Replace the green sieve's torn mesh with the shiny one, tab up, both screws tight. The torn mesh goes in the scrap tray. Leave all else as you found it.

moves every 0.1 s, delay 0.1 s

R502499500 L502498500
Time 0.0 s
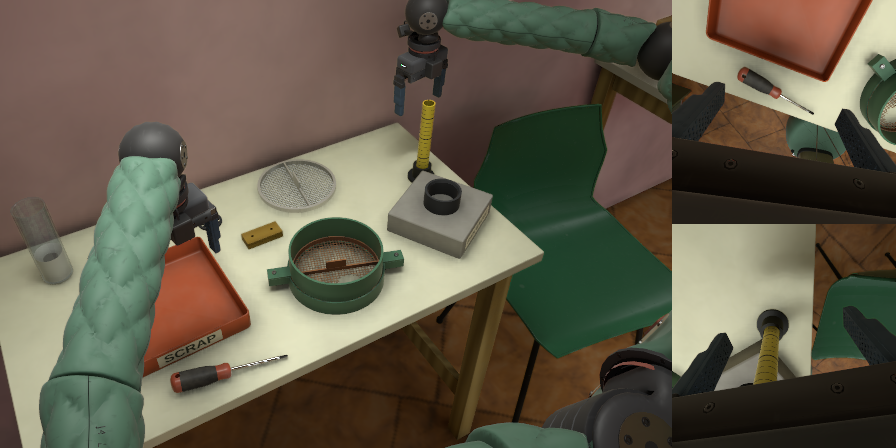C543 R550694563500600500578500563110e675654547 L442680424500600500578500563110e453643299

B500500506
B500500520
B500500537
B500500552
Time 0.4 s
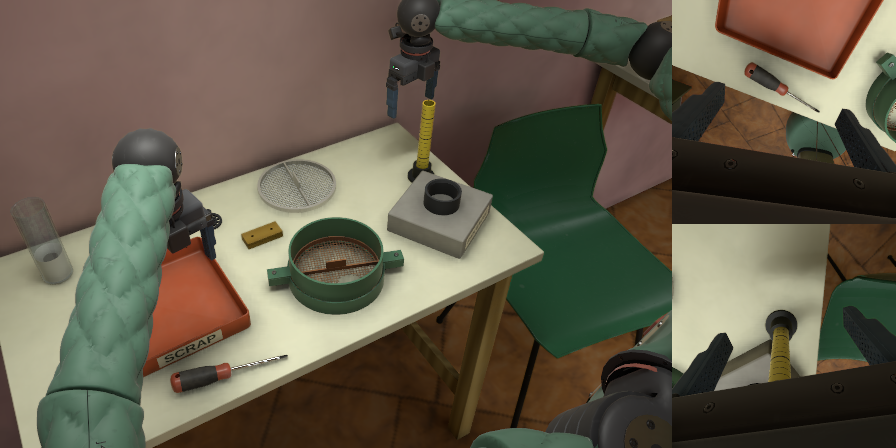C543 R543695560500600500575500566110e671654548 L440680417500600500575500566110e455643295

L500499498 B500500560
B500500561
B500500556
R502499501 B500500543
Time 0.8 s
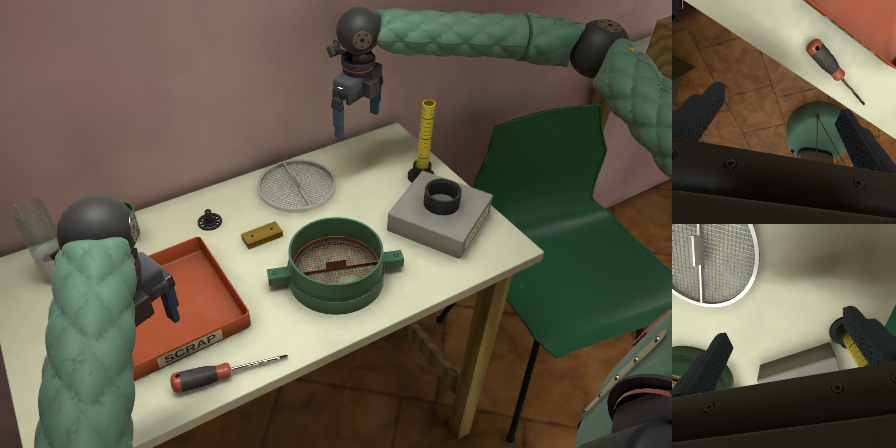C543 R511694541500600500563500577110e641654551 L433680383500600500563500577110e467643267

B500500524
hold
hold
hold
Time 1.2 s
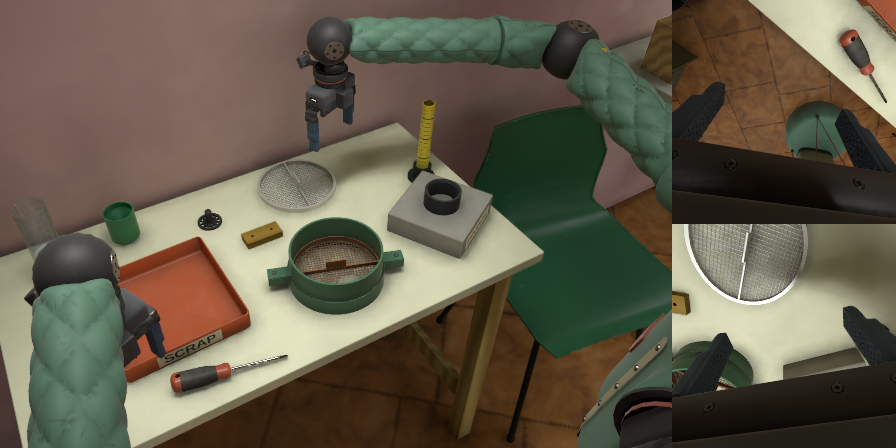C543 R501694533500600500559500581110e626654550 L432680371500600500559500581110e475643254

hold
hold
hold
hold
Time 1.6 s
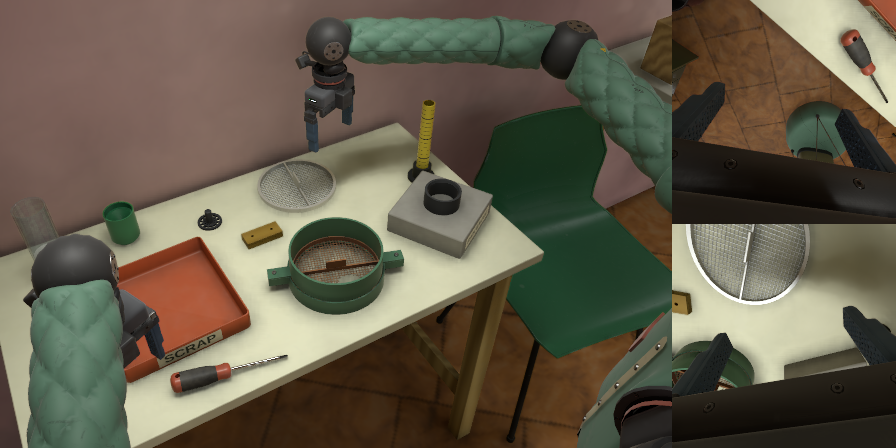C543 R500694533500600500559500581110e625654550 L432680371500600500558500581110e476643253

L504503506500496500460
L506509512500491500460
L510519522500483500460
L513527531500477500460
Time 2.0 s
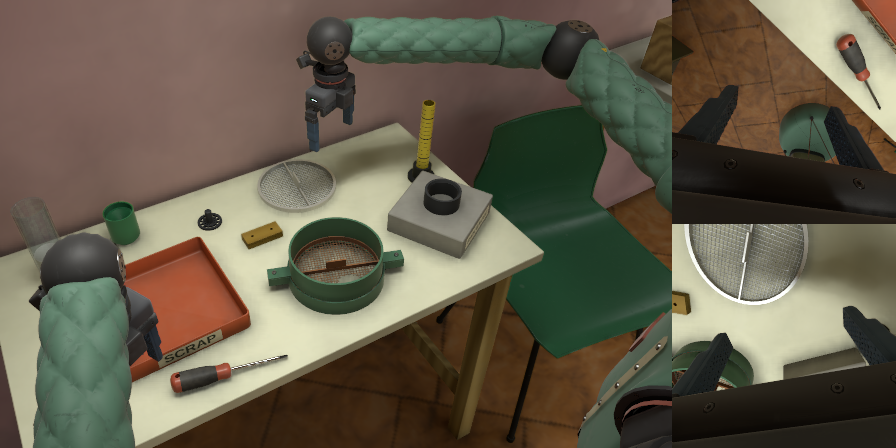C543 R500694533500600500559500581110e625654550 L434684376500600500548500588068e474644256

L516533537500473500500
L516534539500471501500e483499533
L516533538500470501500e483499536
L517532537500471500500e483501538
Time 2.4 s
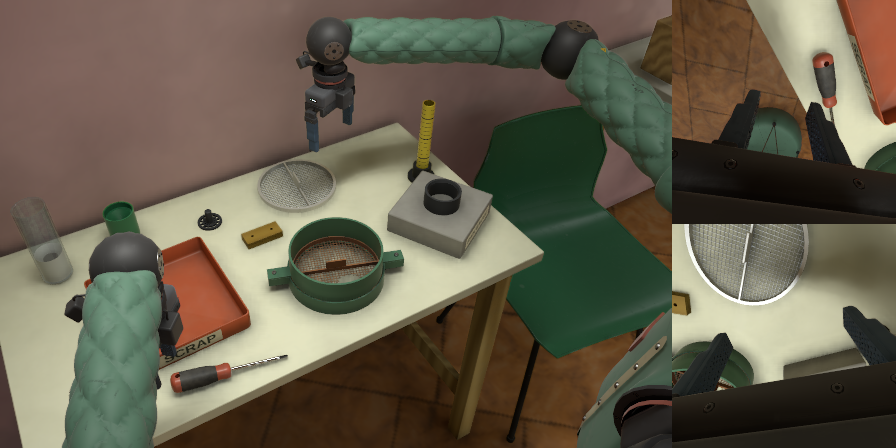C543 R500695533500600500559500581110e625654550 L439697389500600500515500599046e469644264

L517533537500471500500e483504539
L514530534501474500500e485505537
L511523526501480500500
L508514517501486500500
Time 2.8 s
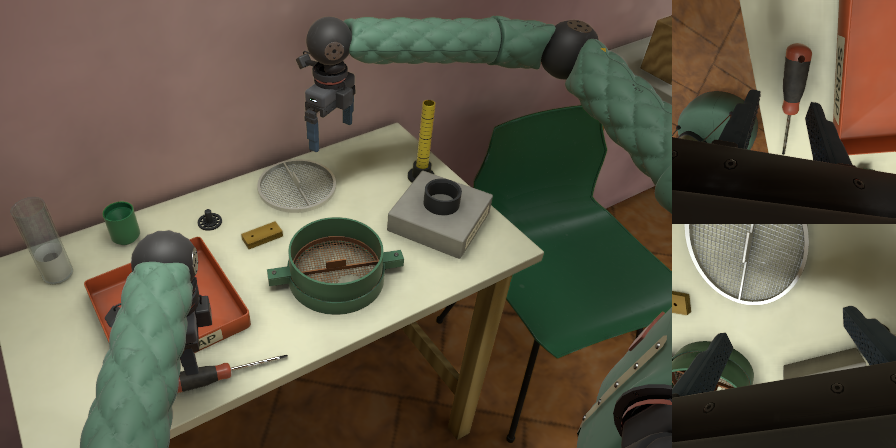C543 R500694533500600500559500581110e625654550 L445710403500600500476501597046e464644277

L505506508500493501500
hold
hold
L501498500
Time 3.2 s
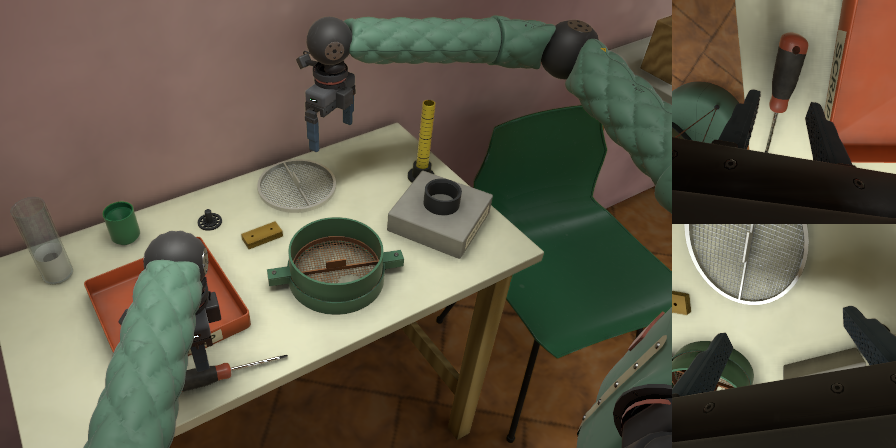C543 R500694533500600500559500581110e625654550 L447713406500600499468500595046e462645281

hold
hold
L502497499
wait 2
L501498500
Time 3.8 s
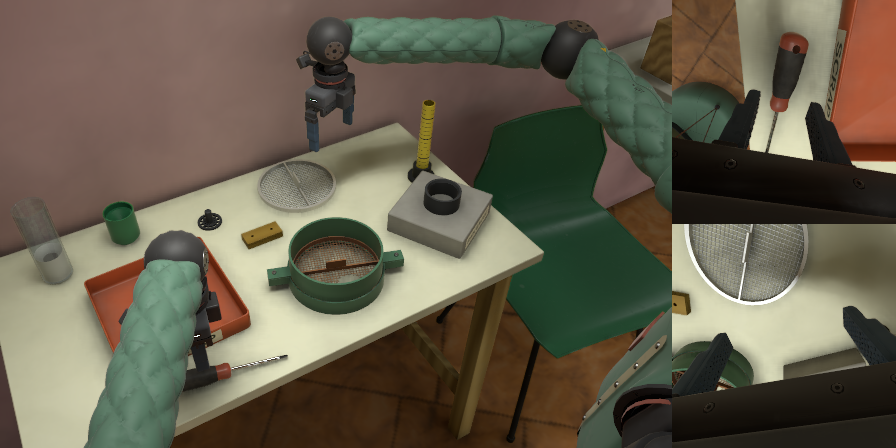C543 R500694533500600500559500581110e625654550 L447713406500600500468500595046e462645281

hold
L501498500
L501501500
L501505500
L501514500
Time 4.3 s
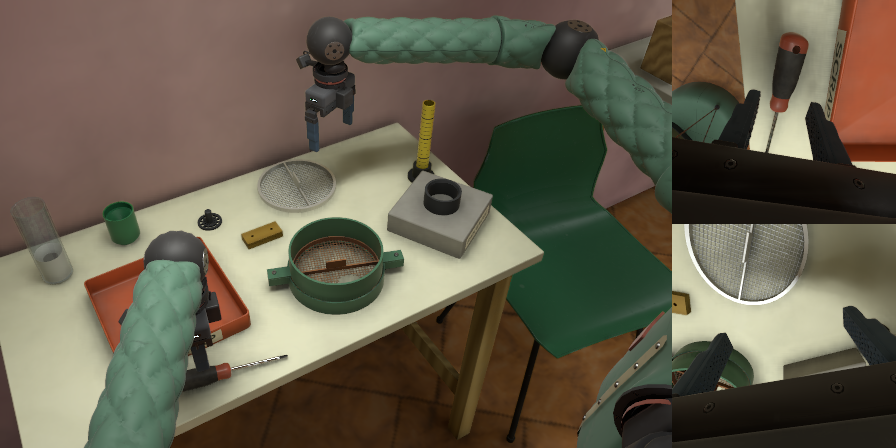C543 R500694533500600500559500581110e625654550 L447714406500600500468500595046e462645281

L501525500
L501532500e495514510
L501530500e496510508
L501523500
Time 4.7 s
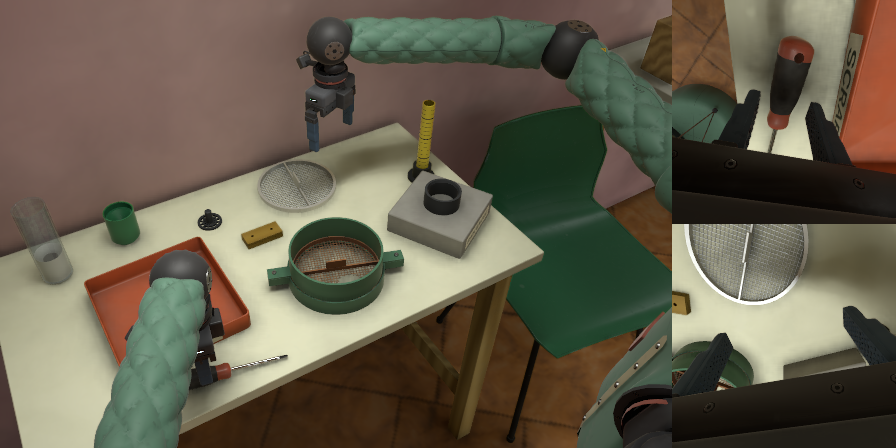C543 R500694533500600500559500581110e625654550 L447724406500600499468501595046e462649282

L501516500
L501508500
L501504500
hold
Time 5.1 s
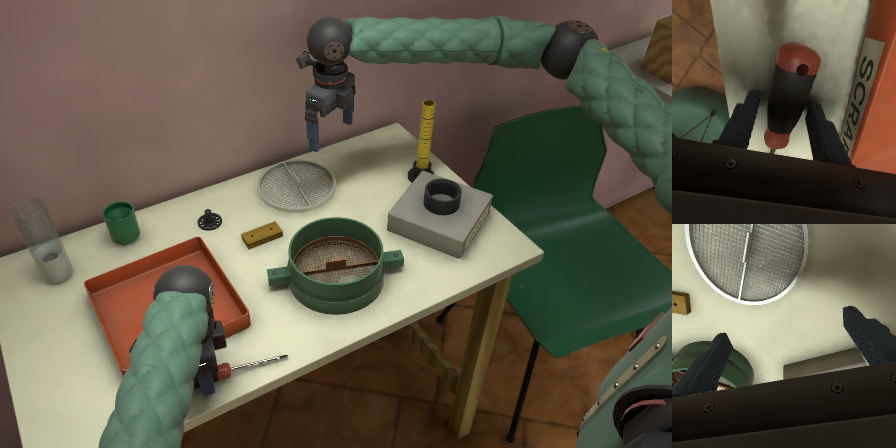C543 R500694533500600500559500581110e625654550 L447731406500600499468500595046e461651283

hold
hold
L501498500500500500497
hold
hold
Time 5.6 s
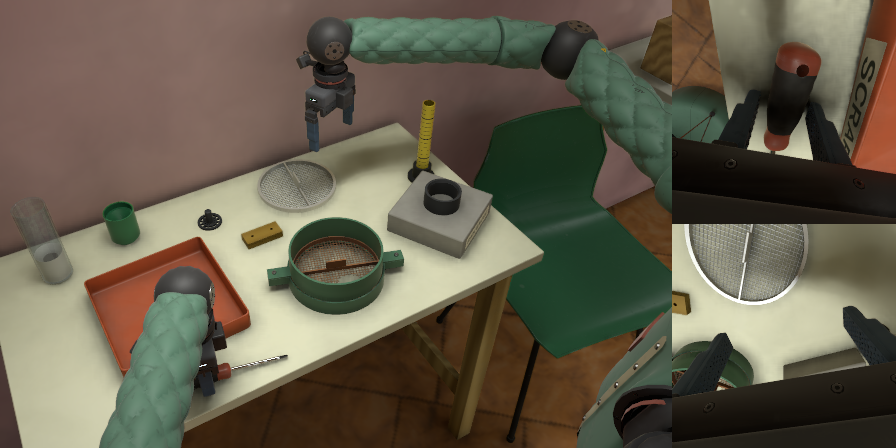C543 R500694533500600500559500581110e625654550 L447731406500600499468500595043e461651283

L501498500500500500497
hold
L501498500500500500497
hold
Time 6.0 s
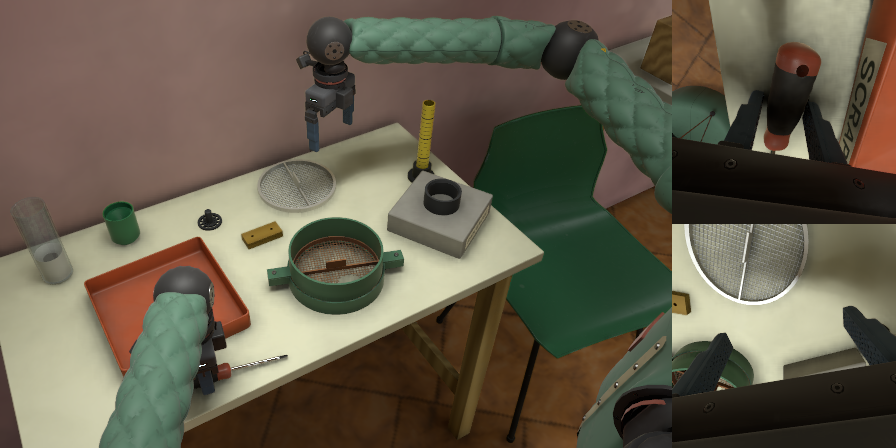C543 R500694533500600500559500581110e625654550 L447731406500600499468500595037e461651283

L501499500500500500497
hold
L502498500500500500497
hold
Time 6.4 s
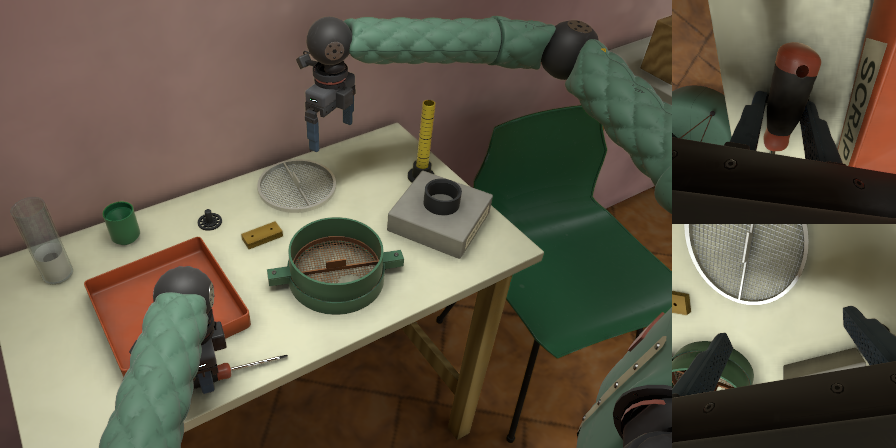C543 R500694533500600500559500581110e625654550 L447731406500600499468501595033e461652283

L501498500
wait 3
R500492495500500500460 L501492500
R498484490500501500460 L501485500
R495470482500501500460 L501471500
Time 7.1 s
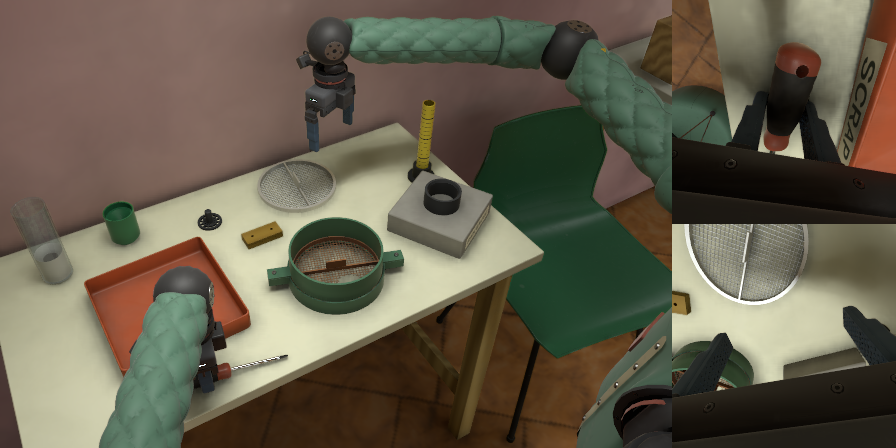C543 R500694533500600500559500581110e625654550 L447731406500600499468501595033e461651283

R493460476500502500466 L502461500501501500500e501487501
R491453471500502500500 L503458501504508497500
R490452470500503500500e473478487 L503462502507516494500
R489452468e474477486 L504467504510523492500
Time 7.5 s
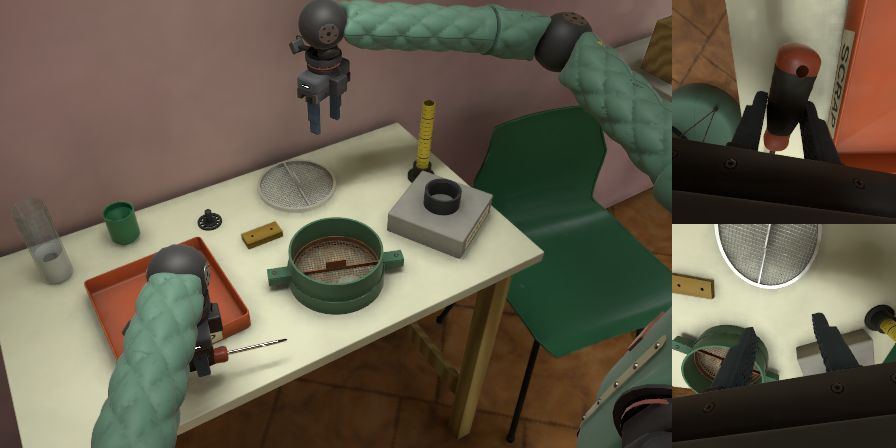C543 R497680524500600500561500580054e619647548 L447717407501600502472499596033e462647281

R489453466500502501500e473478485 L505469507514527492500
R489457464500502500500e471477483 L507470510516529493500
R488459463500503500500e474466480 L508471513517529494500
R487462459e474465478 L509470516519529495500
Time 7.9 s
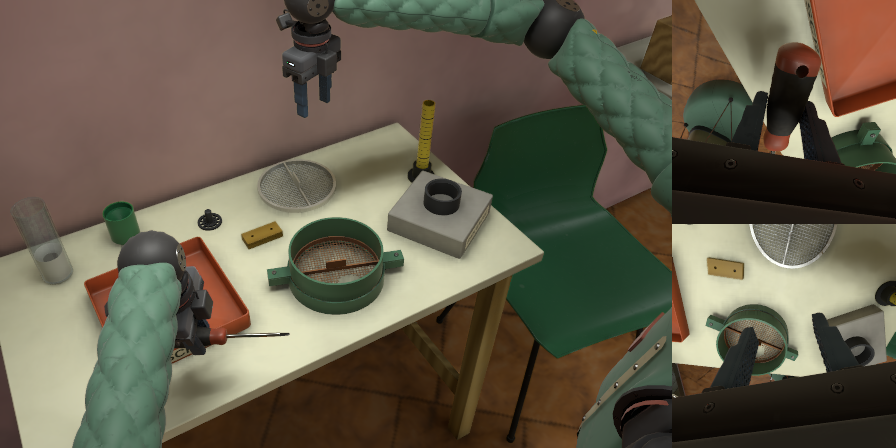C543 R492661510500600500563500578054e611637542 L448705409515597516506483598033e464648276

R487467457500502501500e471475478 L510472516520528496500
R485473454499502500500e467485477 L510472517521527497500
R484477453499503500500e465487475 L510473518521526499500
R483482451500503500500e465489474 L511474519522525500500
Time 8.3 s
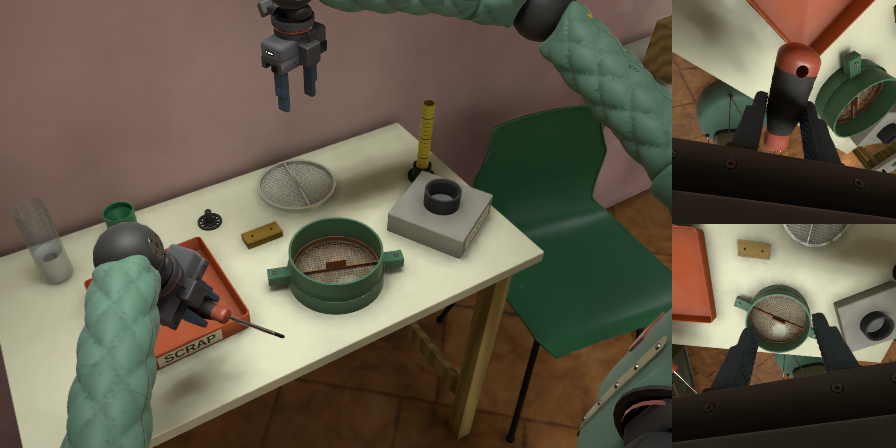C543 R485648492500600500566500575054e601624534 L452694416531589533541456580033e464652274

R483487448500502501500e463492473 L512473520524525501500
R483492448500502501500e464494473 L512474521526524502500
R485496453500502500500e467497474 L512476521526522503500
R489497464500502500500e473499478 L513477523526520504500
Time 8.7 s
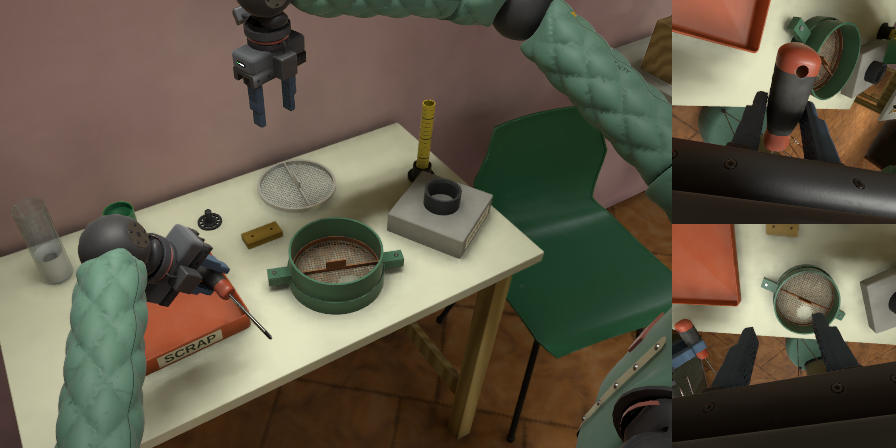C543 R476642469500600500569500573054e586618522 L456683424547574549566434537033e463658277

R493498476e481502485 L513478524528520504500
R498499490 L513480525528518505500
R501499497 L514481525529517506500
L514482526530515507500
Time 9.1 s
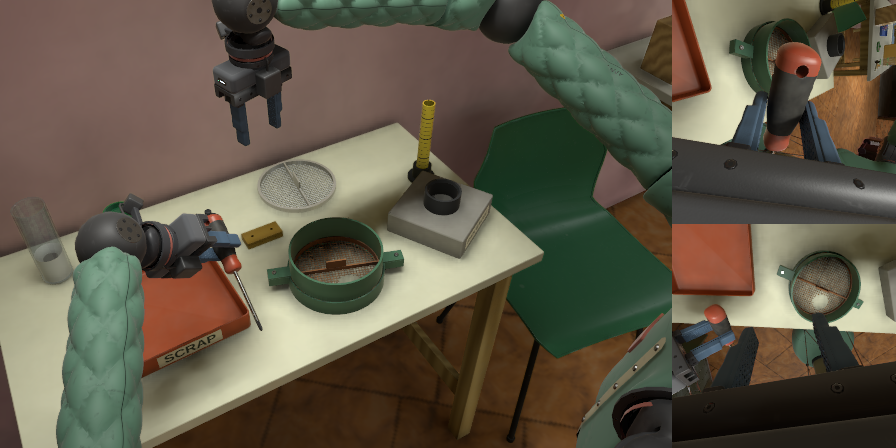C543 R473642461500600500570500572054e582617519 L461675433557558559573432496033e461664280

L514484526531514508500
L513485526531512508500e496534522
L514487527532511509500e496534526
L514488527532508509500
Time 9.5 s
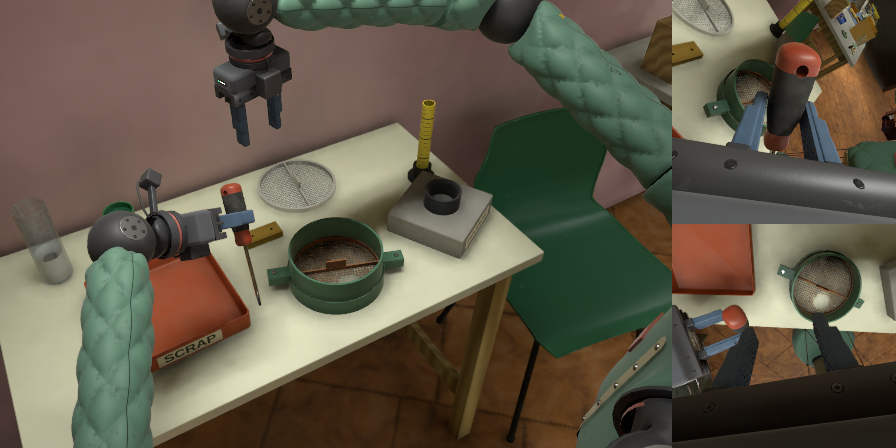C543 R473642460500600500569500572054e582617519 L466669443565537567575451455033e460676287

L515490528532507509500
L514490527531505509500
L513491527528504509500
L512492523518502505500
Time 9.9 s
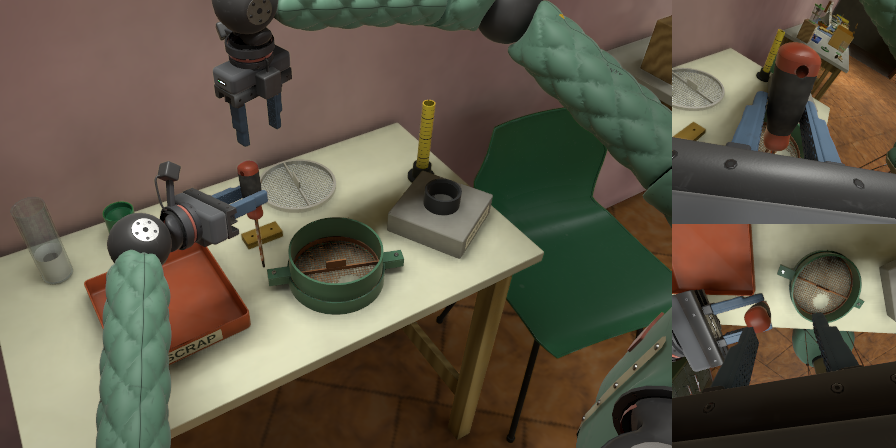C543 R473642461500600500569500572054e582617519 L471665455569514571573486433033e460692297

L510494519e502524527
L507496510e501514518
L504498504e501509511
Le500504506
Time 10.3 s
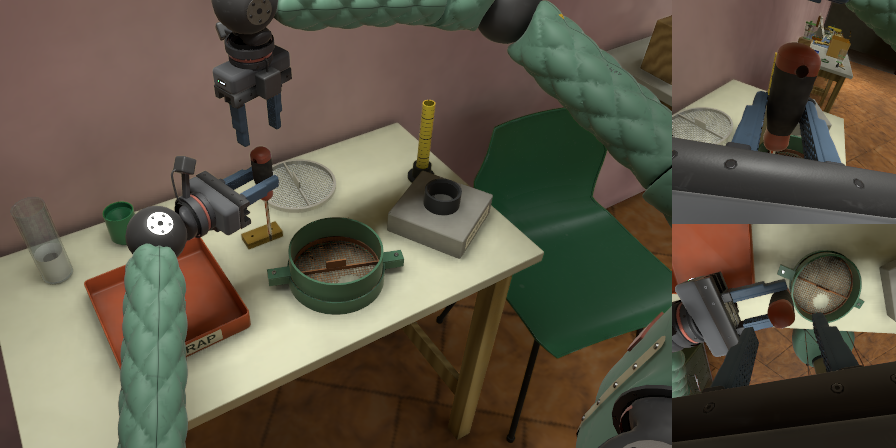C543 R473642461500600500569500572054e582617518 L475664462570505571572500430033e460701306

hold
hold
hold
R502498500
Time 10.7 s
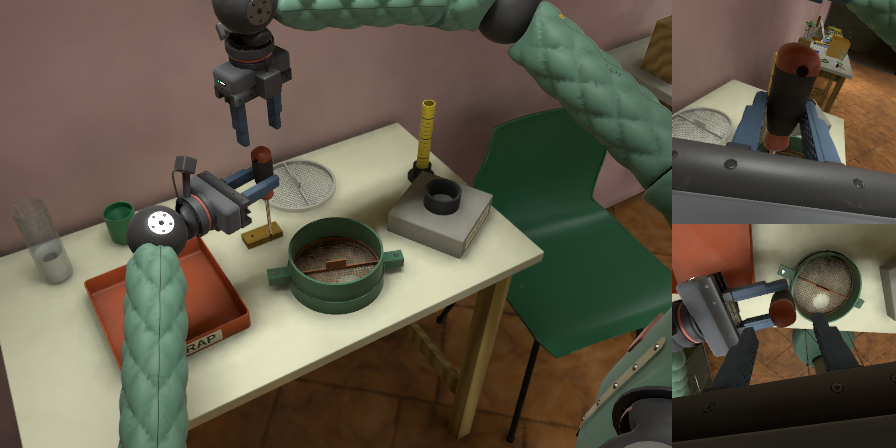C543 R473642461500600500569500572054e582617518 L475664462570505572572500430033e460701306

R503497500
hold
hold
hold
R501504500
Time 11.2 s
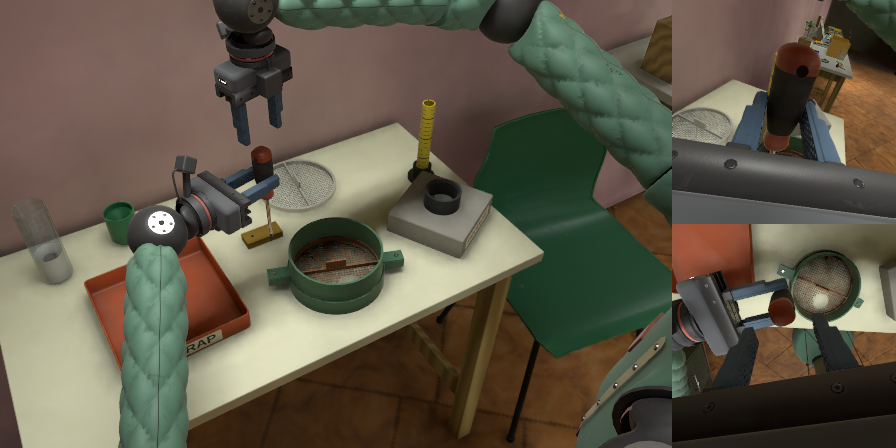C543 R473642460500600500569500572054e582617518 L475664462570505572572500430033e460701306

R501512500
R502525500
R502534500500500499500e495520505
R502538501e494522505
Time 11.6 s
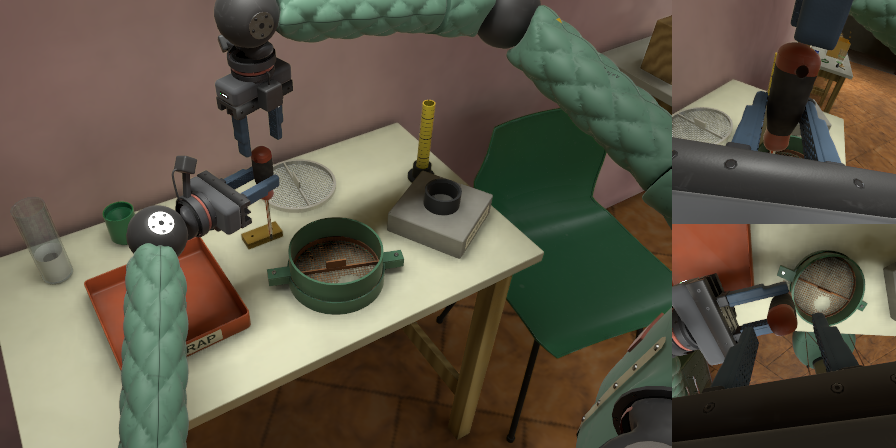C543 R473649460500600500569500572054e582620520 L475664462570505572572500430033e460701306

R502534500e495521505
R503525500e495518503
R502515500e495513501
R502507500
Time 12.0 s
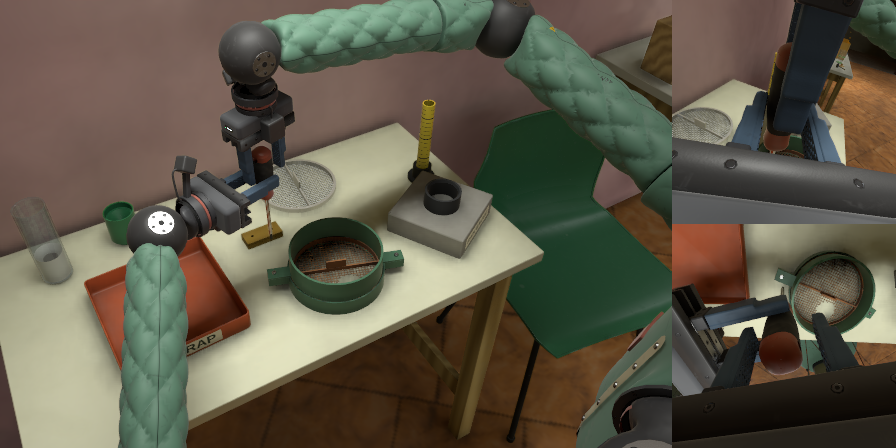C543 R473663460501600500570499572054e582626522 L475664462570505572572500430033e460701306

hold
R502500500
R501499500500500500460
R501499500500500500460
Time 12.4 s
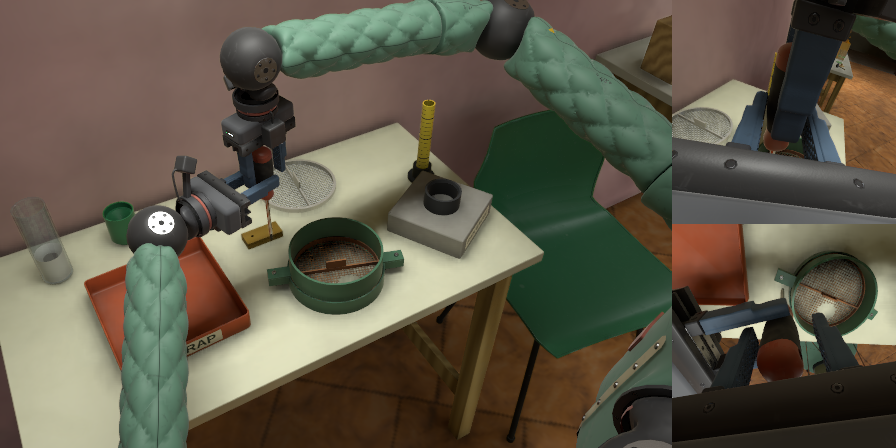C543 R473664460501600500569499572054e582627523 L475664462570505572572500430033e460701306

R501498500500500501460
R502498501500500501460
R502498501500500500469
hold
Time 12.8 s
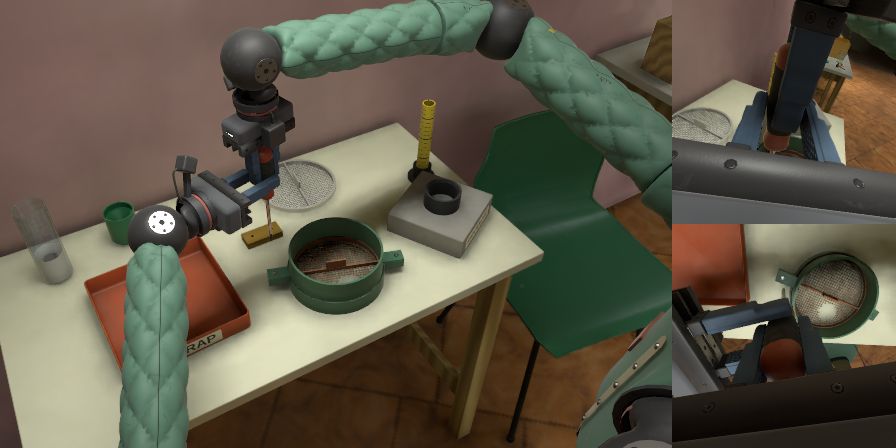C543 R473664460500600500569500572028e582627523 L475664462570505571572500430033e460701306

L501498499500500501497
hold
hold
L501498500
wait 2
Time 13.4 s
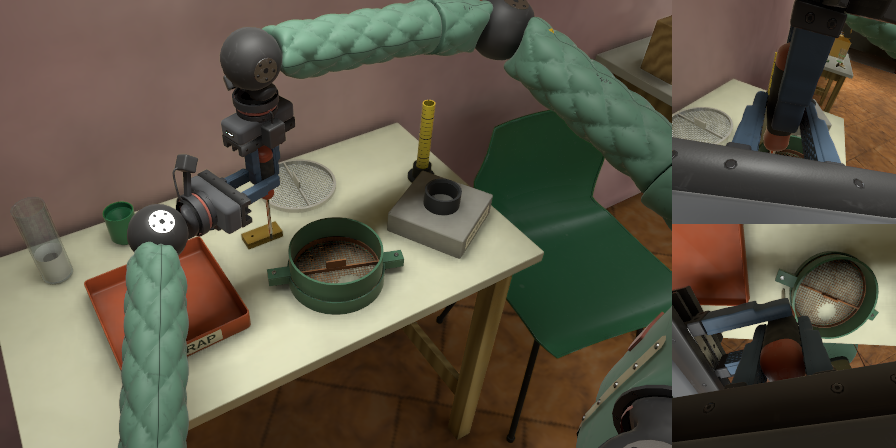C543 R473664460501600500569499572028e582627523 L475663462570506571572500430032e460701306

hold
L501498499500500500523
hold
hold
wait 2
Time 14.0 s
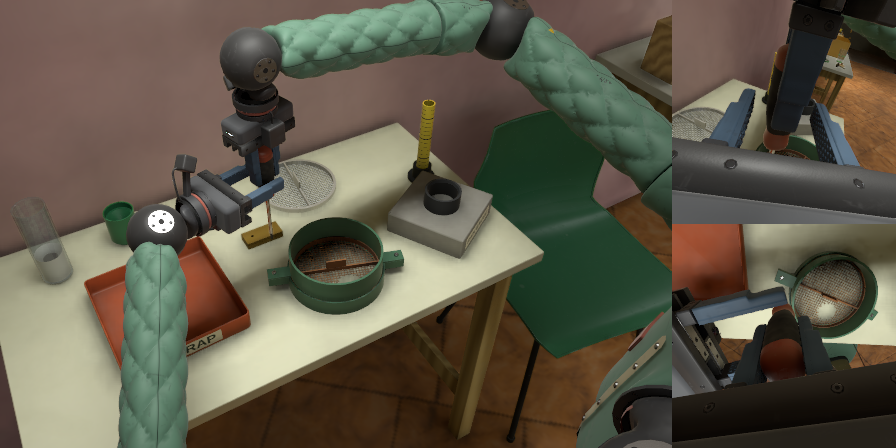C543 R473664461501600500570499572028e582627523 L475663462570506571572500430055e460701306

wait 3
L497498495e503513505
L491499489500500501500e505519503
L482504480498503505500e502508500
R502498500500502500500 L476511475495506509500e499496498
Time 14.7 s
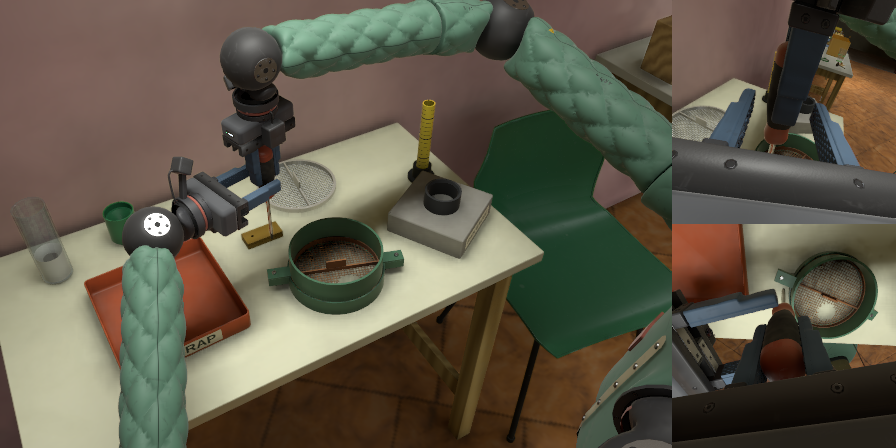C543 R473664461501600500569499572028e581627523 L472664459570506571571500430055e461704305

R502500500500508500500 L480527481492510515500e496489507
R502502500500517501500 L490545494490514518500e494489521
R501505500500531501500 L498554505489516520500e494492531
R501507501500543501500 L500556508488517520500e494492536
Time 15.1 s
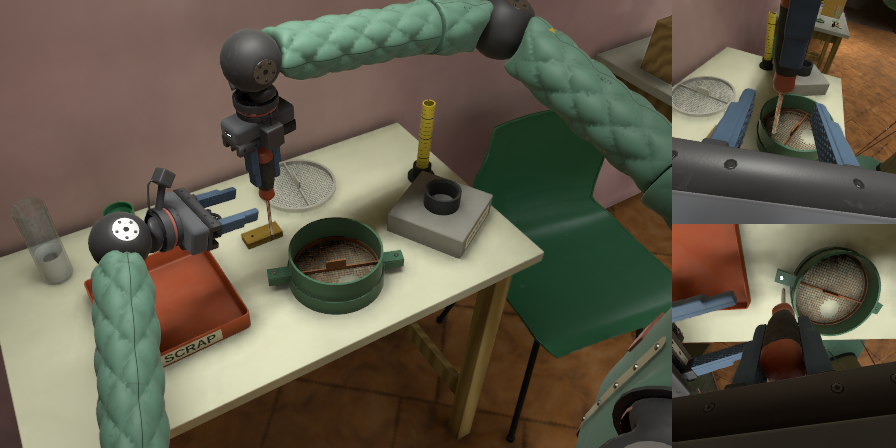C543 R473665460501600500577499563028e582627523 L465674453576525561561505421055e460700306

R501508500500549500500 L500555508488517520500e495493539
R502508499500550501500 L500554507489518519500e496492540
R502509499500550501500 L499551507490518518500e497489538
R502508499500549501500 L499549506490517516500e497487538
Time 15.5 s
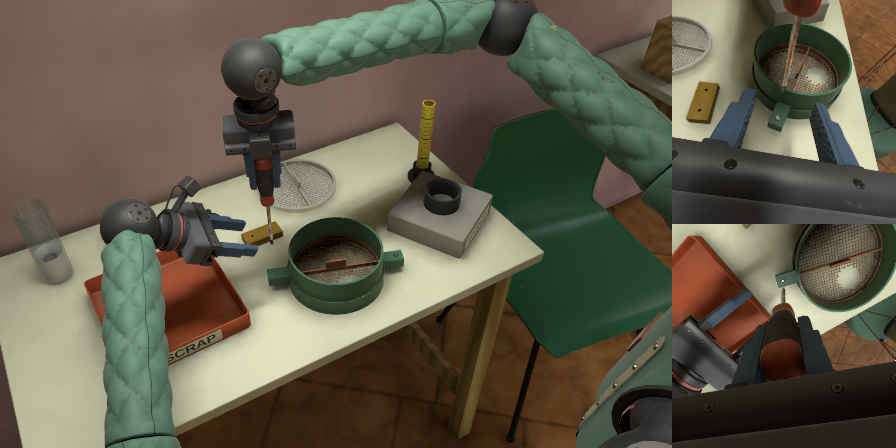C543 R473669460500600500600500504028e583625523 L464698456576554536539506408055e458697319

R502506500500538500500 L499535504492512512500
R501503500500526500500 L500522503494508508500
R501501500500513500500 L500510501
L502503500499501502500
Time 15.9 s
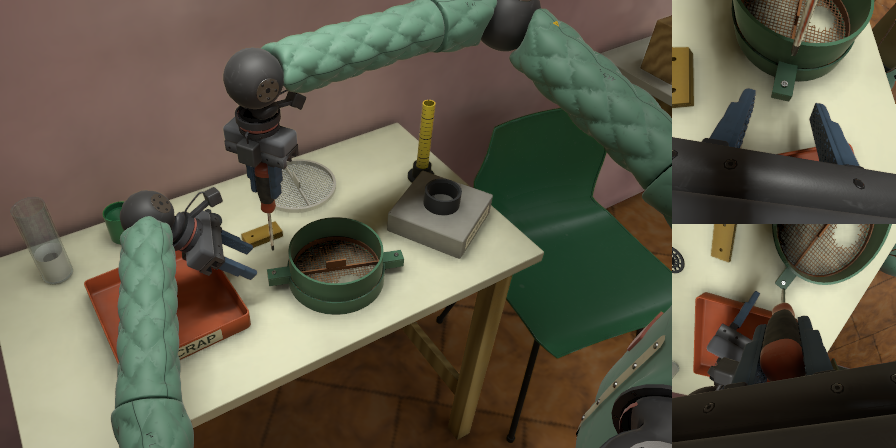C543 R473672460500600500587500450028e583622522 L463714458571569515520500402055e458693329

hold
hold
L501498501
L501498501
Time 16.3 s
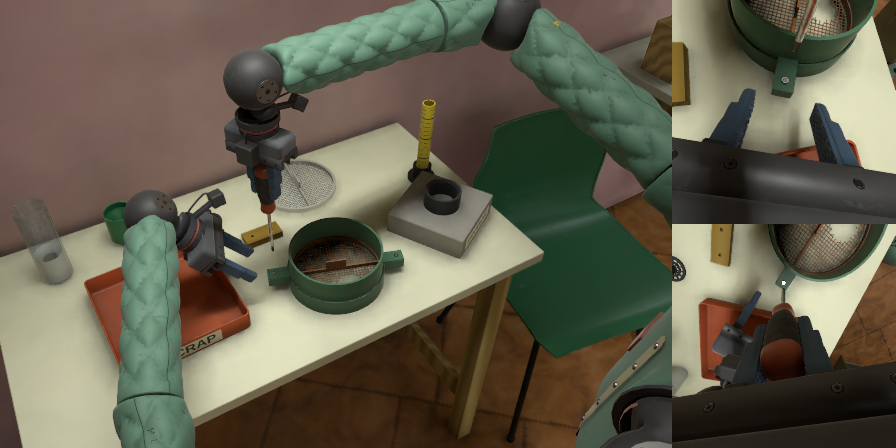C543 R473672460500600500585500447028e584622522 L463715458570570513519500402055e458693329

R502501500 L504501501
R502506500e495507499 L510507502
R502514500e495510500 L518516504
R501522500e494515501 L526523505
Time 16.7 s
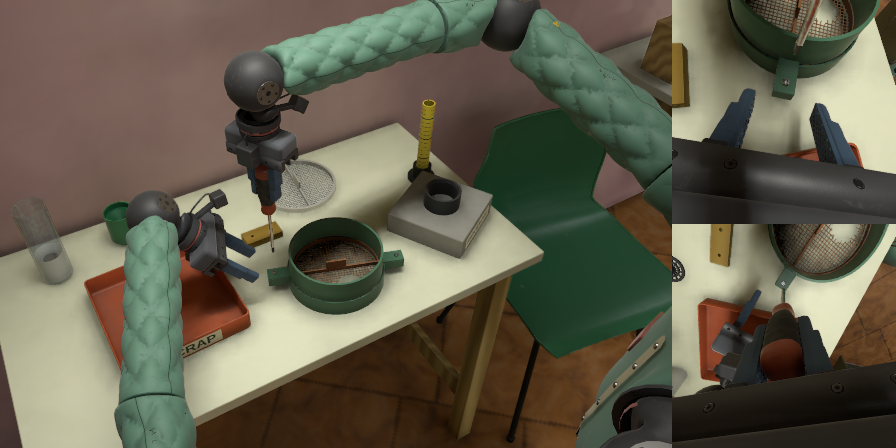C543 R473674460500600500585500447028e584623523 L465717459570571513519500402055e458695329

R501525500500501500500e494518502 L527525505
R501520500e494515501 L521519504
R502510500 L513510503
L507503501
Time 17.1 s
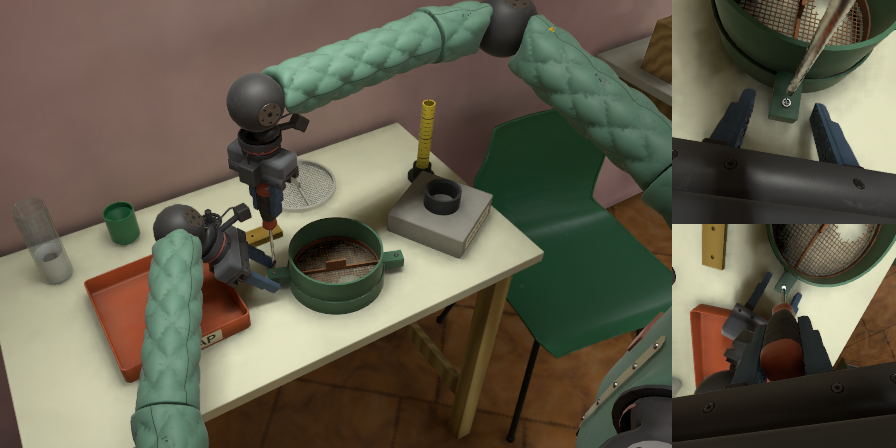C543 R473683460500600500585500447028e583626523 L474726460570570513519500402055e459699329

hold
L501499500
hold
hold
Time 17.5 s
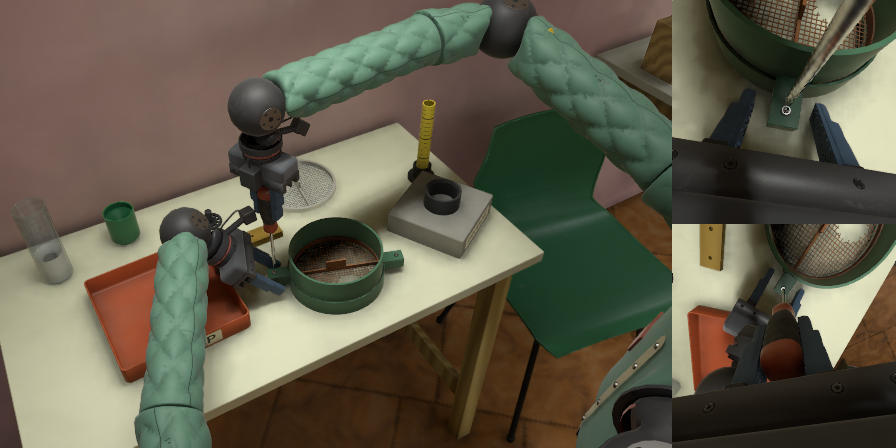C543 R473684460500600500585500447028e583627524 L475727461570570514519500402055e459700329

hold
L502498500500500500460
L502498500500500500460
L501499500500500500460
L501499500500500501460
L501498500500500501470
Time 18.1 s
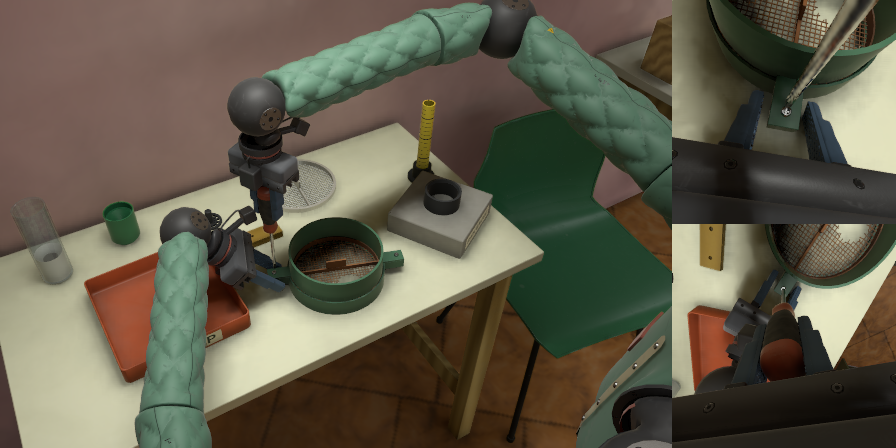C543 R473684460500600500585500447028e583627524 L475727461570570514519500402030e459700329

hold
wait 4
R501501500
R501503500
R502506501
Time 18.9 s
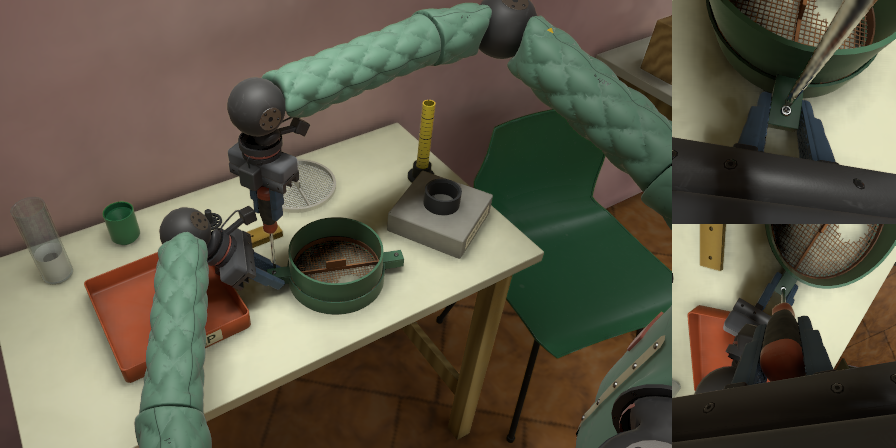C543 R473684460500600500585500447028e583627524 L475727461570570513519500402026e459700329

R502506501
R502504500
R501504500
hold
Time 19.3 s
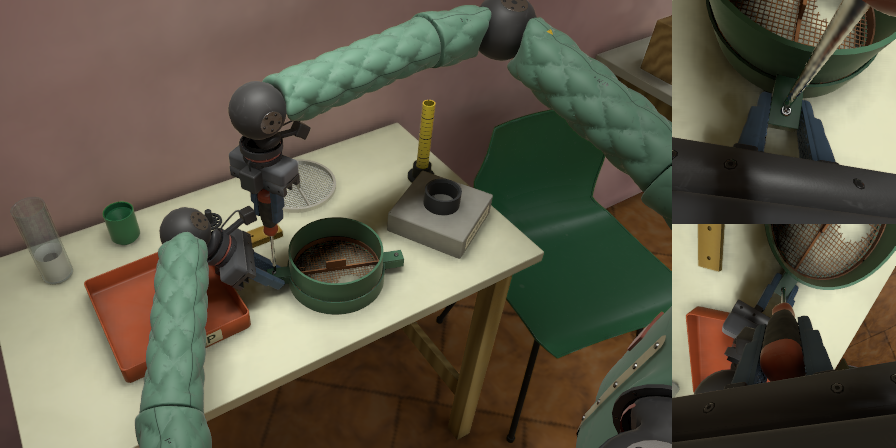C543 R473686460500600500585500447028e583628524 L475727461570570513519500402026e459700329

hold
R501504500500478501500
R502504500500456501500e495518502
R501504501499445500500e495519502
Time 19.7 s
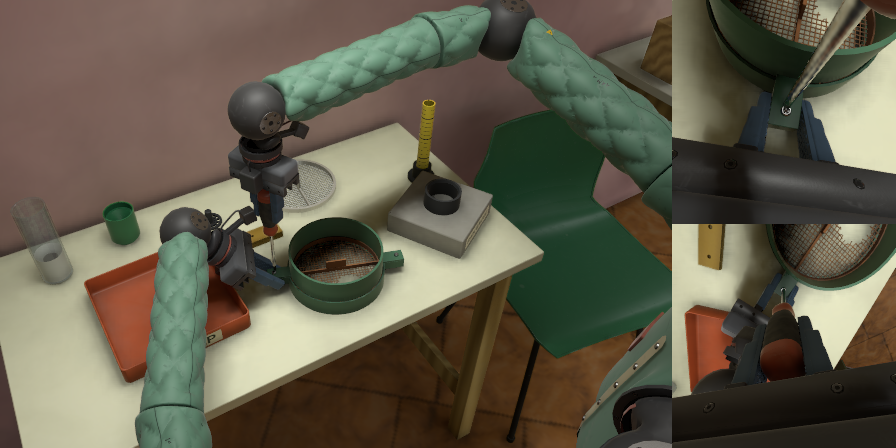C543 R473686460500600501589500455028e582629524 L475727461570571513519500402026e459700329

R501504501499443500500e495519502
R501504500499443500500e495519502
R502504500499444501500e495519502
R502504500499445500500e495520502
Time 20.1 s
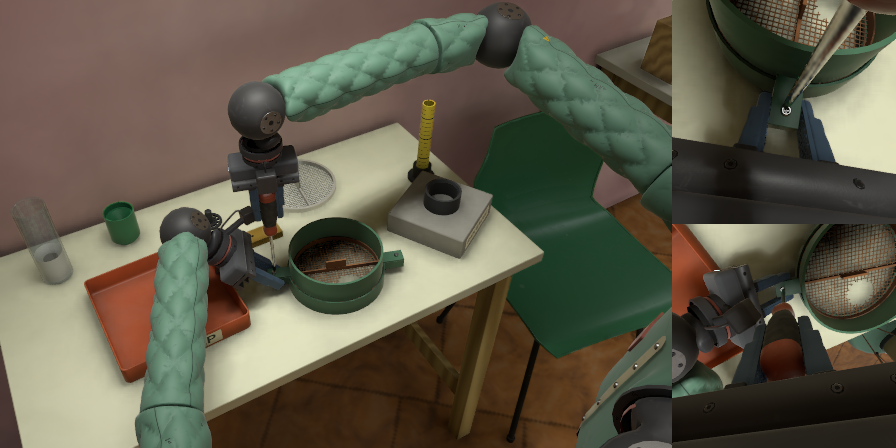C543 R473686460500600501595500532028e582633525 L475727461570571513519500402026e459700329

R502504500499444500500e494521501
R502504499499443500500e493520500
R502504500499444500500e495519501
R502504500499444499500e494518500
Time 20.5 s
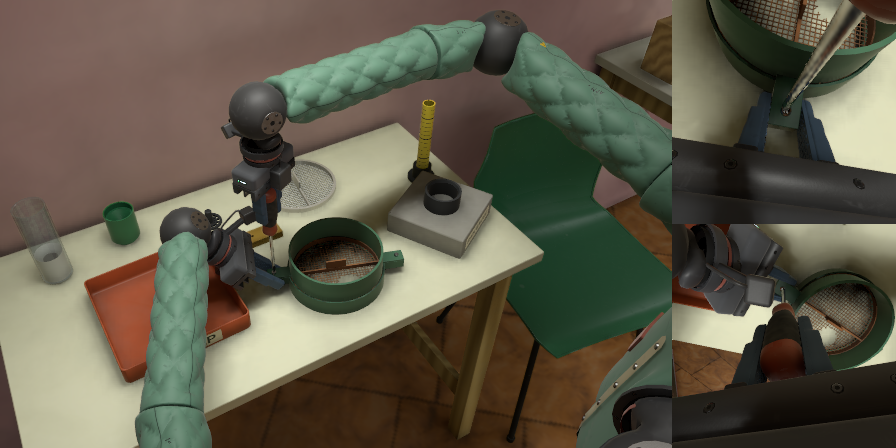C543 R473686460500600501545499589028e581637526 L475727461570571513519500402026e459700329

R502504500499443499500e493518499
R502504499499444499500e495518500
R502504499499444499500e494517499
R503504500499443498500e494517499
